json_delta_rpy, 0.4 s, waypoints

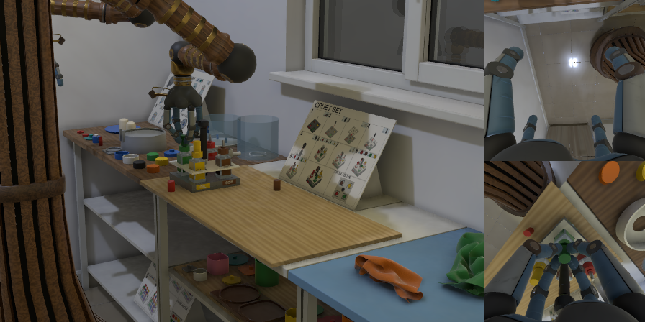R 454 89 162, 0 0 -100, 100 0 0, 18, tips 0 -19 178, 19 -1 178, 1 19 178, -18 -1 178. L 111 655 309, 0 0 -100, 66 -75 0, 195, tips 0 110 179, 110 0 179, 0 -110 179, -110 0 179. Base. Camera -548 -2062 698, 48 84 -25, 87 -49 0

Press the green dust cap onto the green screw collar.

{"right": {"position": {"x": -0.3, "y": -0.7, "z": -6.6}, "rotation": {"roll": 0.1, "pitch": 0.0, "yaw": 0.1}, "grip": 0.01, "thumb": {"thumb_x": 0.0, "thumb_y": 18.0, "thumb_z": -10.0}, "index": {"index_x": -27.0, "index_y": 1.0, "index_z": -17.0}, "middle": {"middle_x": -1.0, "middle_y": -24.8, "middle_z": -15.8}, "ring": {"ring_x": 28.0, "ring_y": 0.0, "ring_z": -18.0}}, "left": {"position": {"x": 0.1, "y": 0.1, "z": 0.0}}}
